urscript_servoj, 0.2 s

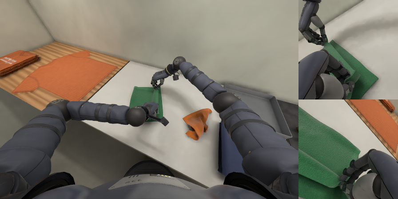R joints 65 19 -59 57 92 -71 -58, 637 -54 63, 0 6 -100, 11 99 6, 0, tips 17 42 123, 24 56 126, 5 57 126, -13 50 122, -28 52 110. L joints 63 27 -90 128 21 -81 84, 408 -33 62, 5 -17 -98, -94 33 -11, 0, tips 15 -46 121, 17 -60 126, 3 -56 124, -13 -51 122, -28 -54 109. Torso joints 662. Base. Head 0 52. Camera 126 0 567, 62 0 -78, 0 -100 0
servoj([1.1409, 0.3248, -1.0361, 0.9900, 1.6050, -1.2360, -1.0095]) # right
rq_move(255) # right
set_thumb([0.017, 0.042, 0.123]) # right
set_index([0.024, 0.056, 0.126]) # right
set_middle([0.005, 0.057, 0.126]) # right
set_ring([-0.013, 0.050, 0.122]) # right
set_little([-0.028, 0.052, 0.110]) # right
servoj([1.0936, 0.4672, -1.5709, 2.2300, 0.3747, -1.4102, 1.4708]) # left
rq_move(255) # left
set_thumb([0.015, -0.046, 0.121]) # left
set_index([0.017, -0.060, 0.126]) # left
set_middle([0.003, -0.056, 0.124]) # left
set_ring([-0.013, -0.051, 0.122]) # left
set_little([-0.028, -0.054, 0.109]) # left
set_torso([0.662])
set_base([0.000, 0.000, 0.0000])
set_head([0.0000, 0.9007])

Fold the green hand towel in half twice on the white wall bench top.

servoj([1.1184, 0.3375, -1.0289, 0.9738, 1.6081, -1.2307, -1.0499]) # right
set_thumb([0.020, 0.074, 0.106]) # right
set_index([0.020, 0.037, 0.117]) # right
set_middle([0.005, 0.046, 0.121]) # right
set_ring([-0.012, 0.050, 0.122]) # right
set_little([-0.027, 0.053, 0.110]) # right
servoj([1.0923, 0.3906, -1.5977, 2.1699, 0.3727, -1.4662, 1.4557]) # left
set_thumb([0.019, -0.070, 0.108]) # left
set_index([0.019, -0.038, 0.117]) # left
set_middle([0.004, -0.048, 0.120]) # left
set_base([0.000, 0.000, -0.0004])
